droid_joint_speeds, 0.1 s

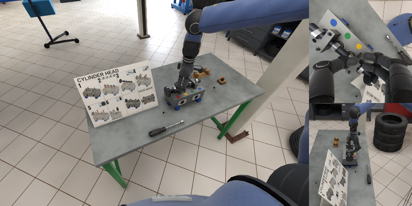R joints 113 49 -122 114 -71 8 9, 694 -314 975, 0 1 -100, -81 59 1, 11, tips 0 -17 158, 15 16 160, -15 16 160. Torso joints 726. Base. Head -12 49. Camera 133 -23 1539, 64 -13 -76, -21 -98 0

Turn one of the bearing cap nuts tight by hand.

[0.03, -0.03, -0.05, -0.06, 0.03, 0.06, -1.79, 0.93, 0.000, 0.000, 0.000, 0.000, 0.000, 0.000, 0.000, 0.000, 0.000, 0.000, 0.000, 0.000, 0.00, 0.00, 0.00]
